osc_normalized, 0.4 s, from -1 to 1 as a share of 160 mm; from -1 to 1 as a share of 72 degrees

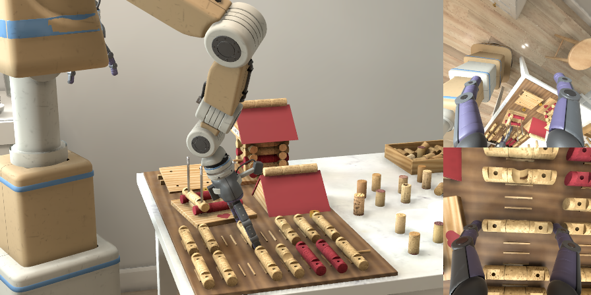R 307 -368 26, 34 -15 -93, -39 -92 0, 126, tips 0 -71 146, 0 71 147. L 299 301 270, 0 0 -100, 98 18 0, 126, tips 0 75 146, 0 -74 147. Base. Camera -611 -1517 658, 57 77 -29, 80 -60 -1

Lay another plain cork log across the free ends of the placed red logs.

[-0.003, 0.002, 0.001, 0.000, 0.000, 0.000, -0.85, 0.000, 0.016, 0.001, 0.000, -0.027, -0.003, 0.000, 0.000, 0.000, 0.000, 0.000, 0.000, -1.00, 0.000, 0.000, 0.000, 0.000, 0.000, 0.000, 0.000, 0.000, 0.000]
